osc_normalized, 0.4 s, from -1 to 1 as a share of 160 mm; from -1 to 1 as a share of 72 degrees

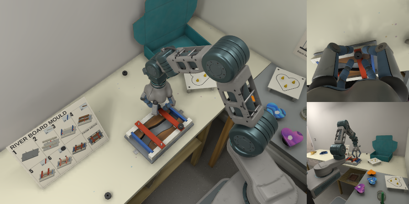R 587 14 68, 0 0 -100, -81 -59 0, 41, tips 0 -30 157, 30 0 157, 0 30 157, -30 0 157. Base. Camera 111 435 1049, 43 -35 -83, -65 -76 -1

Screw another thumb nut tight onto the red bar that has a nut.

[0.005, -0.003, -0.001, 0.000, 0.000, 0.456, 0.47, 0.000, 0.000, 0.000, 0.000, 0.000, 0.000, 0.000, 0.000, 0.000, -0.008, 0.000, 0.001, 0.000, 0.000, 0.000]
